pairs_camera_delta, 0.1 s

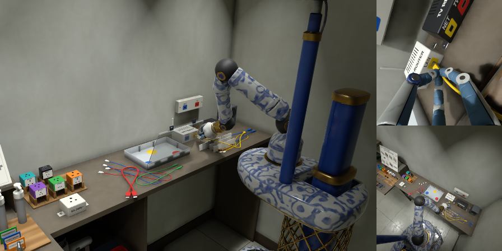R 71 55 1839, -47 27 84, 34 94 -11, 0, tips 0 -6 147, 7 4 148, -8 3 148. Base. Camera 1556, 5 -93 -36

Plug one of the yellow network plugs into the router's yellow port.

position x=-2 y=-1 z=+2 grip=+1 thumb thumb_x=+0 thumb_y=+6 thumb_z=-4 index index_x=-11 index_y=-6 index_z=-6 middle middle_x=+12 middle_y=-6 middle_z=-7 | base forward=+0 left=+0 turn_left=+0.0
